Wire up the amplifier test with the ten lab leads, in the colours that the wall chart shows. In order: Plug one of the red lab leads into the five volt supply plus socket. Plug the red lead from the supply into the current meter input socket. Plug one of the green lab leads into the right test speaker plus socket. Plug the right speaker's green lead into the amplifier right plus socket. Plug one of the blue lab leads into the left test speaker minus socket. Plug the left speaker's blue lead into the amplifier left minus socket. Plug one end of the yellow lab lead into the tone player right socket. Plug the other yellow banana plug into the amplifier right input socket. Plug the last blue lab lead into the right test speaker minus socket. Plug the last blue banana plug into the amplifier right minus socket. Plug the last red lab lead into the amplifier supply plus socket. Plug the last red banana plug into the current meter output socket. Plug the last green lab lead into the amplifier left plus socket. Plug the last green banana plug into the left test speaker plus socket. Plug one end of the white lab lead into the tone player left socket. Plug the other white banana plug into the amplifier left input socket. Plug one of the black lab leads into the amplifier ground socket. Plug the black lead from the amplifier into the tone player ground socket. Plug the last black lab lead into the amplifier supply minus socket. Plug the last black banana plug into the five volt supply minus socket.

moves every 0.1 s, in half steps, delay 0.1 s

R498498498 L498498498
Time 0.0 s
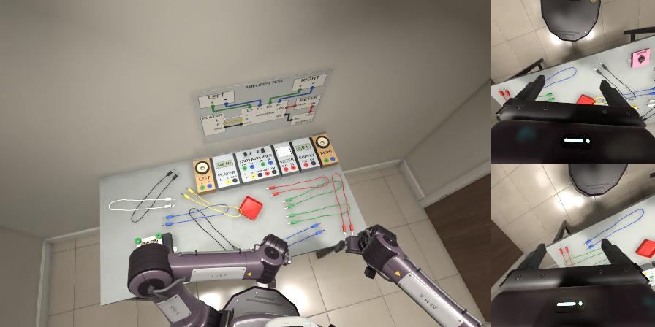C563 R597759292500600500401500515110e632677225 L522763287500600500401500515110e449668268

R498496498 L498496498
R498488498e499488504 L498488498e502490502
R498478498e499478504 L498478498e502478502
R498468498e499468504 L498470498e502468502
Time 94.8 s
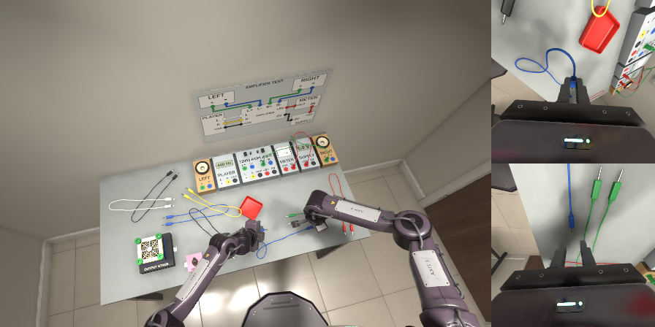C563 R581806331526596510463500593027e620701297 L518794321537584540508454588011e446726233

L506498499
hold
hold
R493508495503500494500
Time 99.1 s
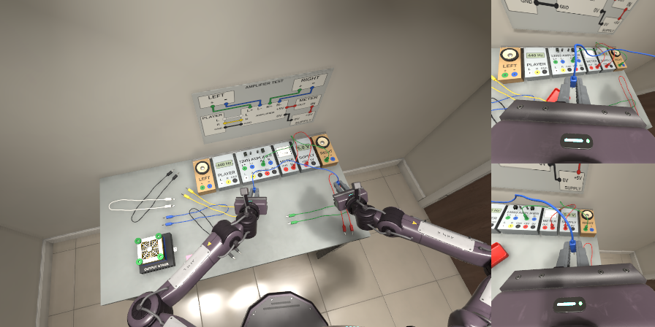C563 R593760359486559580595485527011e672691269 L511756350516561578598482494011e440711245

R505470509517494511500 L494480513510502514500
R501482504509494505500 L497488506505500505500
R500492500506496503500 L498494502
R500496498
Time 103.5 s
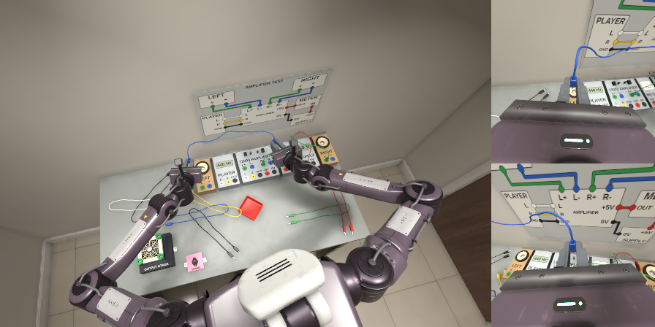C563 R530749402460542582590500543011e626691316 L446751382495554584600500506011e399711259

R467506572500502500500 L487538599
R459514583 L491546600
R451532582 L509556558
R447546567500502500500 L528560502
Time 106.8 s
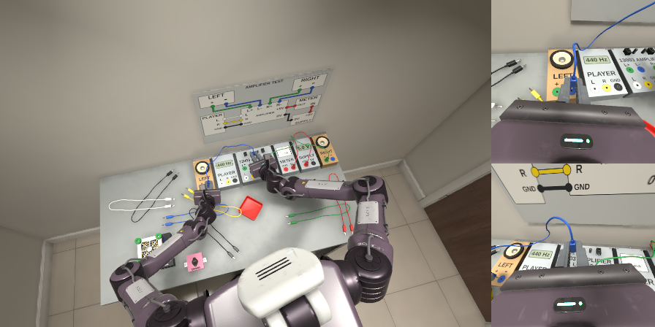C563 R511781404464542583592500540011e600709328 L460800377494553585600500507011e416729266

L499514496
L500510498
L500508498
L500508498
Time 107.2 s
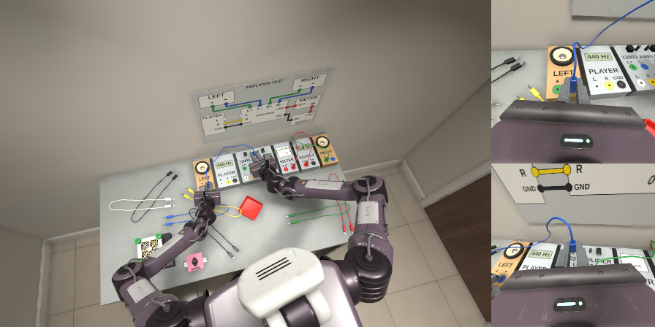C563 R511781404464542583592500540011e600709328 L460803376494553585600500507011e417730266

L498510498
L498510498
L498508498
L498504498498498502500
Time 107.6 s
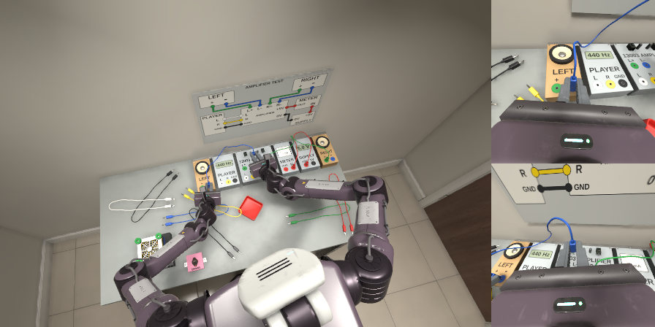C563 R511781404464542583592500540011e600709328 L460804376495553585600500507011e418730266

hold
hold
L499512496
L499520496
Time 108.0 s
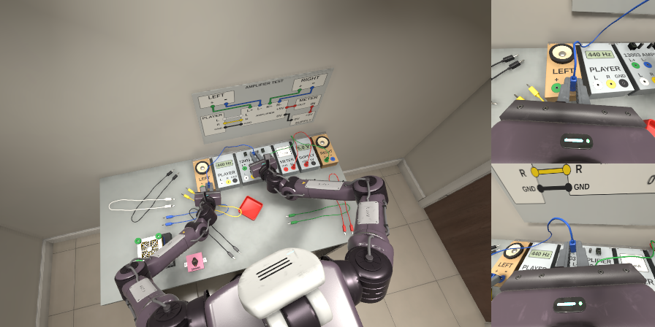C563 R511781404463542583592500540011e600709328 L460805376494553584600500507011e418730266

L498526498
L498528498
L498528498
R498502502500502500500 L498530498
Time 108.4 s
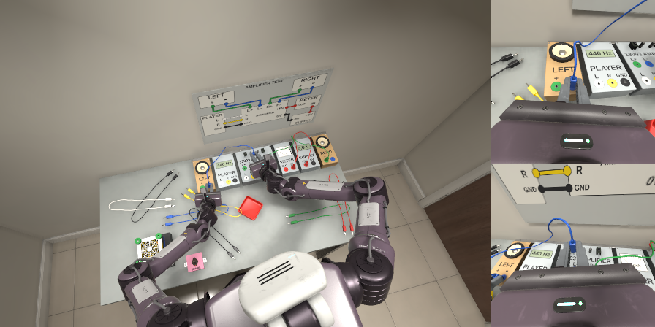C563 R511780404463542583592500540011e600709328 L460806376493552585600500508011e420731267

hold
hold
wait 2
L499534496
L499538496
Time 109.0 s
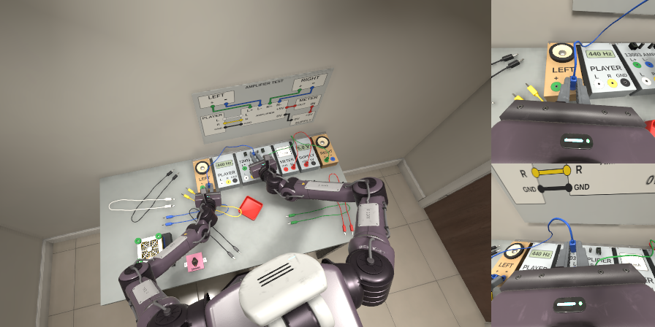C563 R511781404464542584592500539011e599710328 L460806376493551586600500508011e420732267

L499540496
hold
hold
L499522496
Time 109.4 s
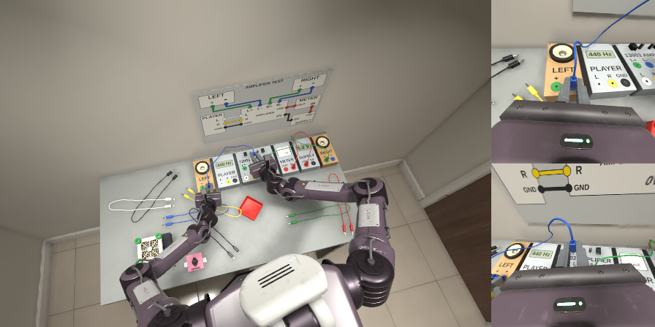C563 R511780404464542584592500539011e599710328 L460806377493550586600500508011e421732267

L499506496
L501500496
L501496496
hold
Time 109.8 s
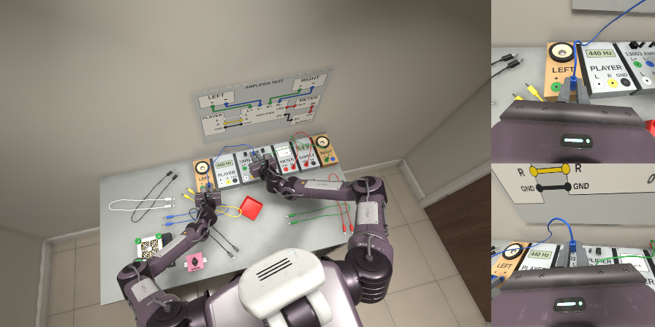C563 R511781405464542583592500539011e600710328 L460806377493553585600500508011e419731267

hold
hold
hold
L501494496500500500516
hold
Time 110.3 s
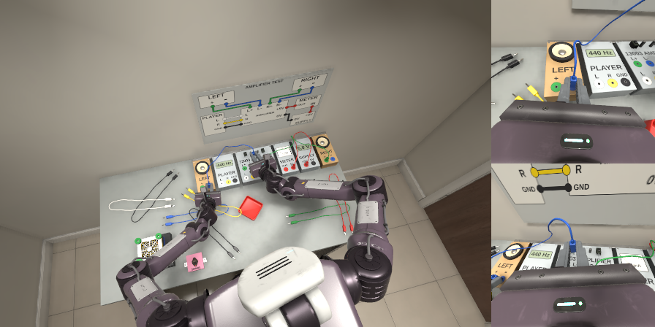C563 R511781404464542583592500539011e600709328 L460806377493553584600500507011e419731267

hold
hold
L499500496
L500498490
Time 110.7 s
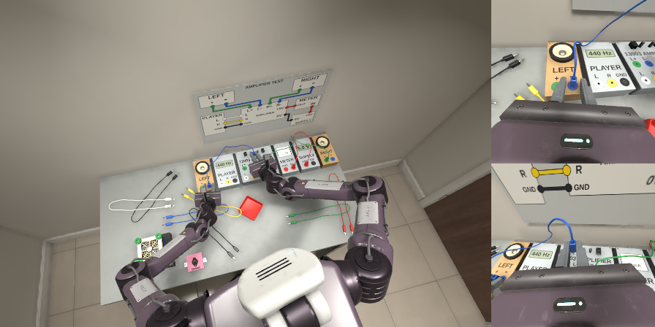C563 R511781404464542584592500539011e600709328 L460806376493553584600500508027e419731266

L501494478
L506486462
R501500496 L506476448
R502506488 L502454448
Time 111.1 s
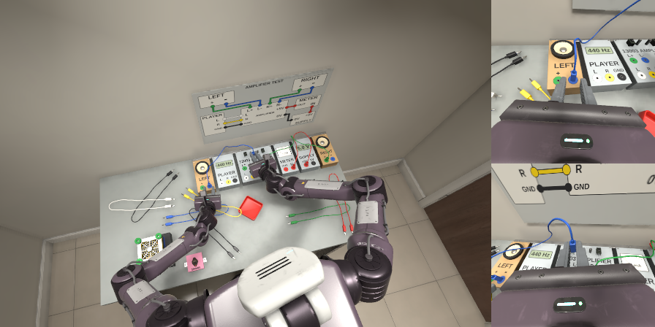C563 R511781404464542583592500539011e600709328 L460804370494553584600500507027e416730264

R503516480 L500434460
R505530468500502500500 L499422496
R507542465 L496420528
R502554484 L496438524
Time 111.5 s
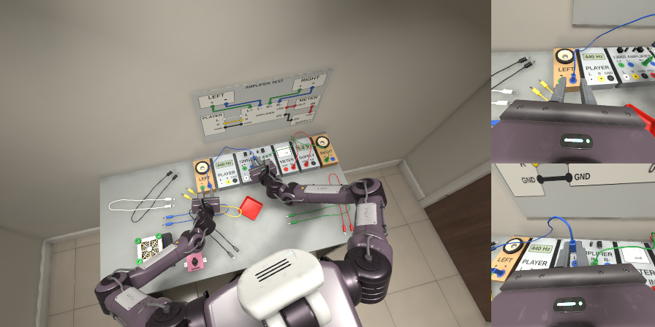C563 R511786399465542584592500539011e599711327 L460789366493553584600500508027e409725258

R497554508 L499462504
R496542516500502500500 L499480496
R496528512
R497514508
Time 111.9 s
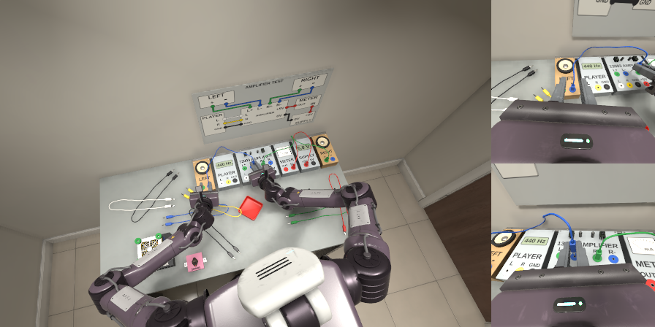C563 R511797401466542584593500538011e594717326 L459782368493553584600500508027e406722258

R499506504
R502502502
hold
hold
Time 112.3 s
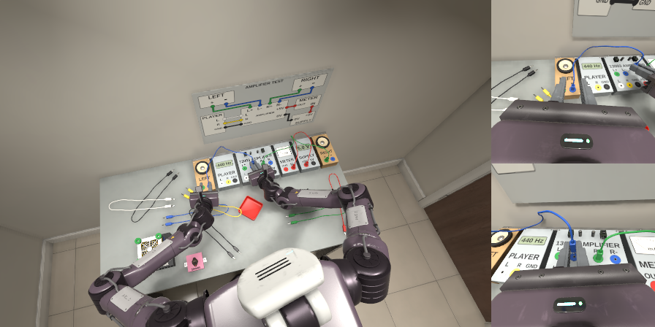C563 R510799402466542584593500538011e591719326 L459782367493553584600500508027e406722258

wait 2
R500504498
R500510500
R500512498
R500508498
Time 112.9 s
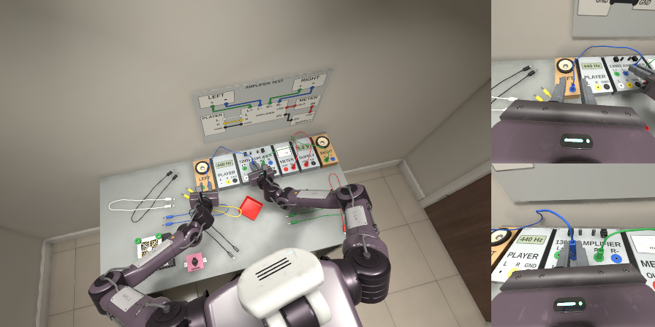C563 R510800402466542584593500538011e591720326 L459782367493553584600500508027e406722258

R500508498
R500510498
R501510496
R500508498
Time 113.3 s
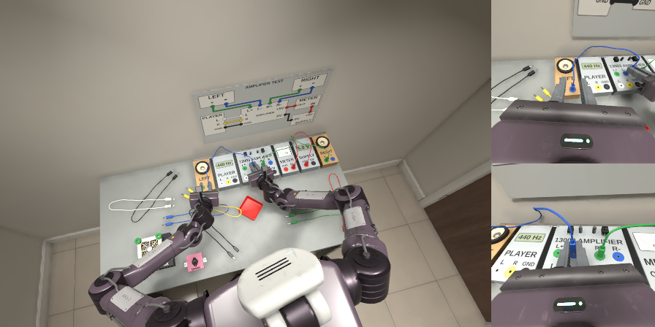C563 R510802402466542584593500538011e589721325 L459782367493553584600500508027e406722258

R500506498
hold
hold
R500512498
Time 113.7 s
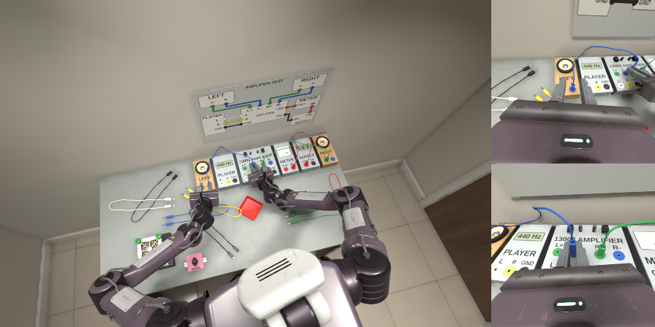C563 R510803402466542584593500538011e588722325 L459782367493553584600500508027e406722258

R500520498
R500524498
R500528498
R500524498
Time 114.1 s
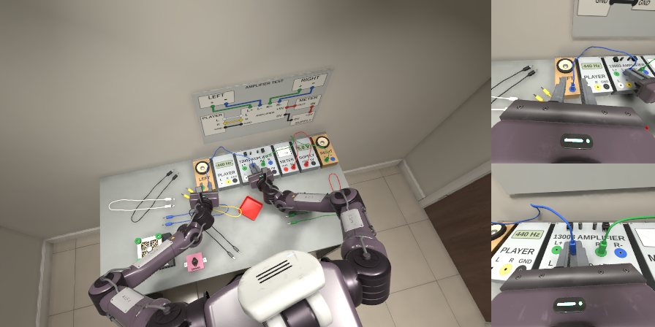C563 R510806402466541585593500537011e586723324 L459781367493553584600500508027e406722259

hold
hold
R500512498
R500504498
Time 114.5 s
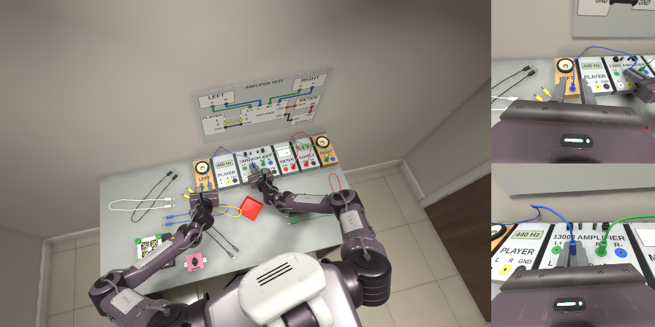C563 R510806402466540585593500537011e585724324 L459782367493553584600500507027e406722259

R500498498
R500494498
hold
hold
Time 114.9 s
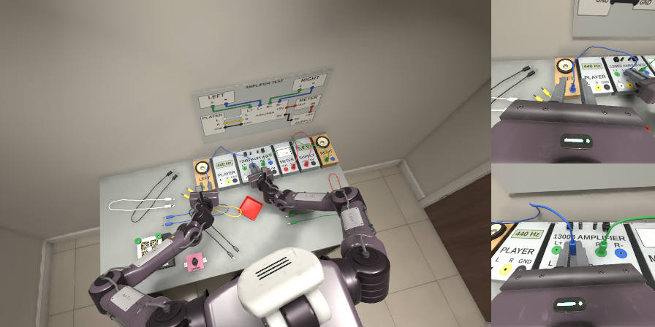C563 R510806402466542584593500538011e587723324 L459782368493553584600500508027e406722259

hold
hold
R500494498502500500516
hold
hold
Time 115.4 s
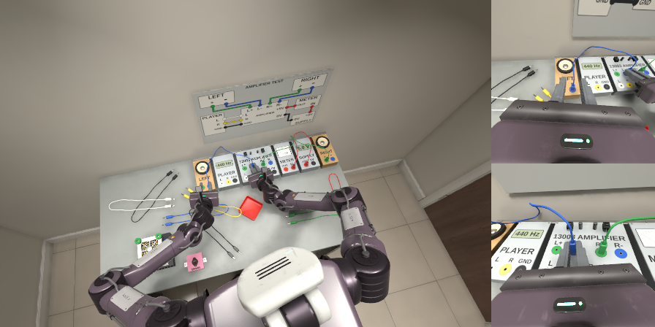C563 R510806402466542584593500538011e587723324 L459782368493553584600500508027e406722258

hold
hold
R503500494
hold
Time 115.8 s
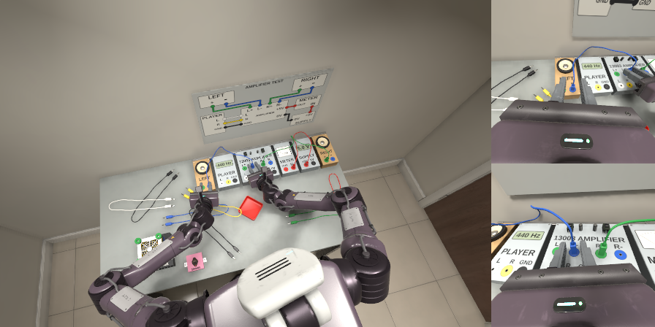C563 R510805402466541584593500538027e587723324 L459782367493553584600500508027e406722258

R505498493e497494504 L496504501497504504500
R506496485 L489510504493506509500
R512492474 L481520507488512514500
R516490462500498502500 L474530510485522518500
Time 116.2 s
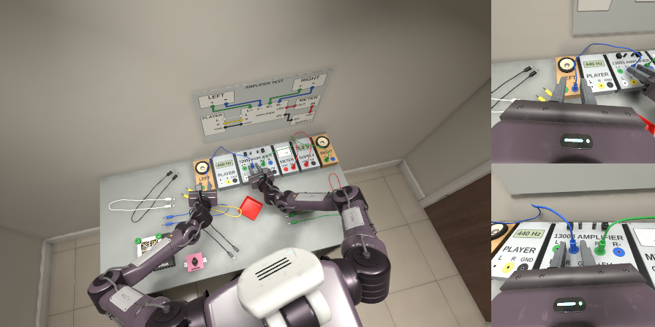C563 R511804400466542584593500538027e588722325 L458784368494556582600505504027e406721259

R519484454497494504500 L465536515488536512500
R519482452497490504500 L465540517489546504500
R517484456497486495500 L470536514493548495500
R512486459494480487500 L476530511498548488500
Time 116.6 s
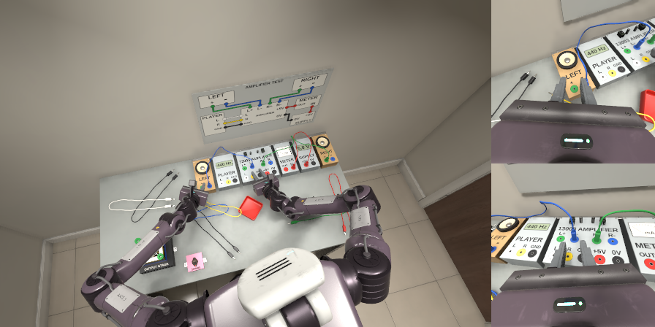C563 R514802392461542582591502542027e596719324 L451791372509563577597513479027e403717260

R509486465494476483500 L481524507504548484500
R509488469495476481500 L485518504509548483500
R508488471495474477500 L488516502511548481500
R508486471494470471500 L488512500513550484500
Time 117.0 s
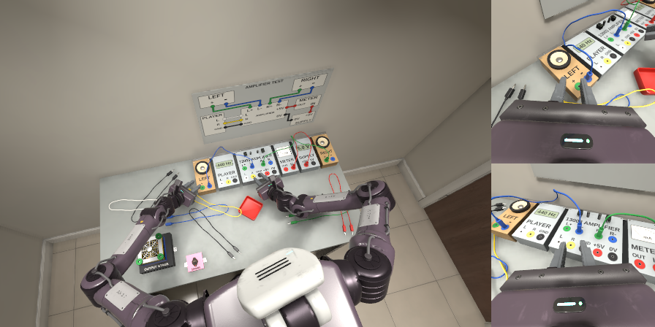C563 R517799383454552572581492558027e605711325 L446798374546557568581503442027e403715263

R508482471496462461500 L484512496513552496500
R506478473495456451500 L481510493515550510500
R508478477496456447500e492434527 L481504489512540530500
R507478483498462447500 L484502485505530547500
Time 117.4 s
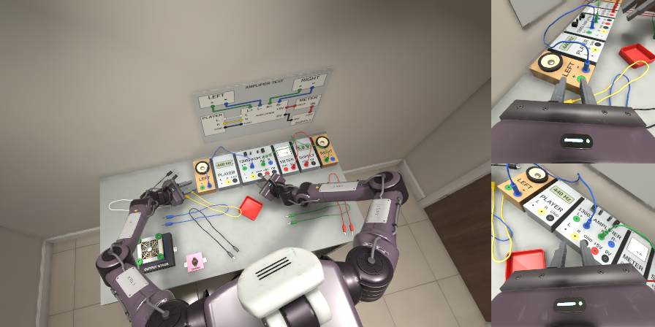C563 R518795377454570555554473579027e610699327 L442801374568553551554511417027e410715275

R504480488497468451500 L487500482500520557500
R501482494496472457500 L491496480495514558500
R503484496496476461500 L493494479492514555500
R504484499495478463500 L497490481488514553500
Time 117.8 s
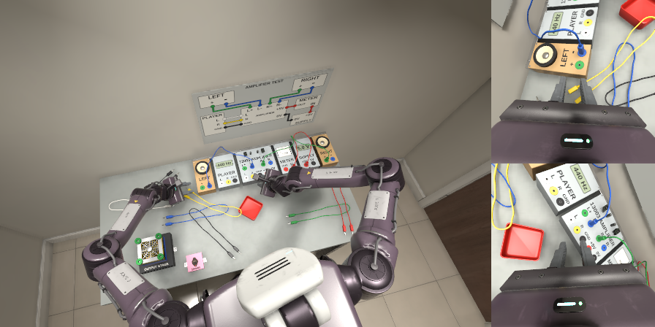C563 R519791375470584544522461590027e604689333 L439801370548578541532528410027e405703278

R504484499495476465500 L499488480484514550500
R503484496493474467500 L501484478482516550500
R503484496489470464500 L504478472480520550500
R501482496485466463500 L507472469477524547500
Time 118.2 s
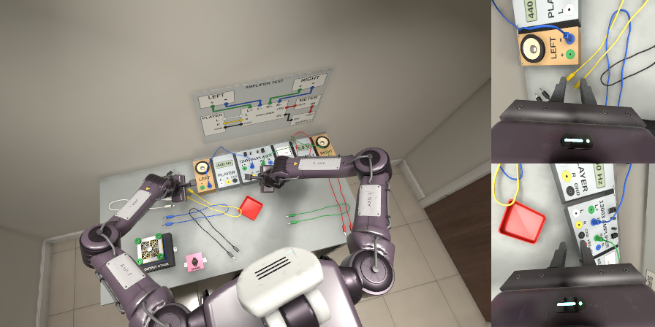C563 R519788375485593535493464593027e594683338 L438798366518594527509526404027e407692285

R501480494481460465500 L513466466474528539500
R501480494476456468500 L518464464473532530500
R501482494476458474500 L517466466477530521500
R499484492479466481500 L518472472480524511500
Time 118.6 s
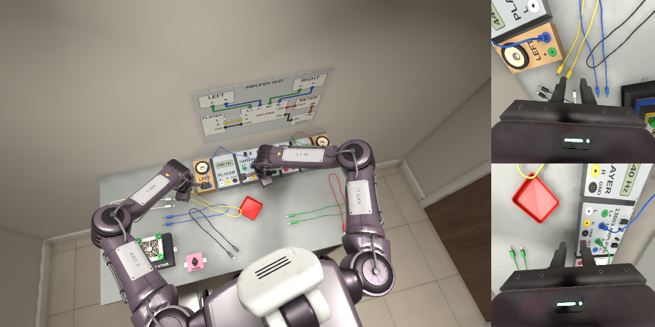C563 R519784375501598518457484589027e580677341 L440791359494599509482508402027e415683295

R499488494488478488500 L513482482487514504500
R501494496493488495500 L508490489
R501498496496494497500 L505494493
L503496496500500500500
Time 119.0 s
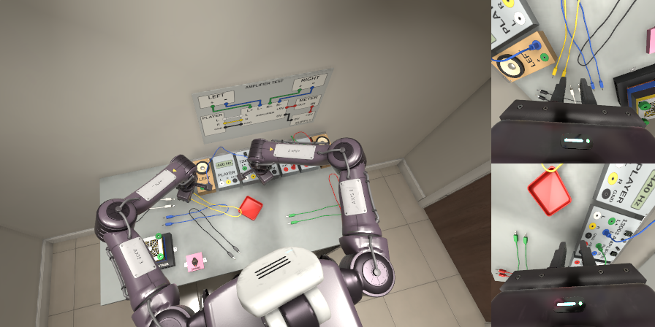C563 R519782374507599509443496582027e573675341 L442788356492600502473500404027e419679298

hold
L502500498
hold
hold
hold
